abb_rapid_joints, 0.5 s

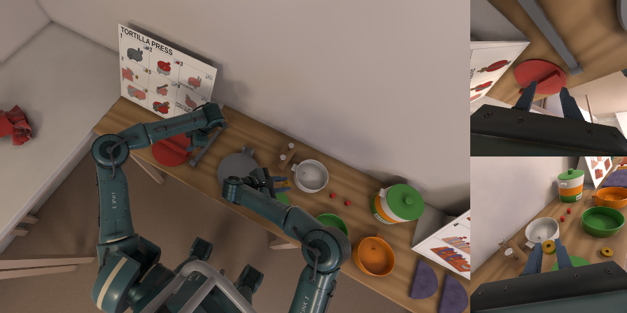R joints 119 -7 -121 93 -101 105 138, 496 -57 116, 58 -67 -47, -75 -66 0, 25. L joints 115 36 -122 80 103 -105 -22, 487 324 85, -25 41 -88, -84 -54 -1, 46. Torso joints 305. Base. Camera 217 4 923, 33 16 -93, 47 -88 2
T_ROB_R: MoveAbsJ [118.8,-6.7,-120.6,92.6,-101.4,105.0,137.9], vmax, fine, tool0;
T_ROB_R: g_MoveTo 25.0;
T_ROB_L: MoveAbsJ [115.5,36.1,-122.4,80.4,102.6,-104.5,-21.6], vmax, fine, tool0;
T_ROB_L: g_MoveTo 46.5;
Set_torso [305.2];
Set_base [0.0,0.0,0.0];

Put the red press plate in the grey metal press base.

T_ROB_R: g_MoveTo 0.0;
T_ROB_L: MoveAbsJ [122.3,47.7,-131.1,101.4,80.8,-101.3,-42.0], vmax, fine, tool0;
Set_base [0.1,0.1,0.0];
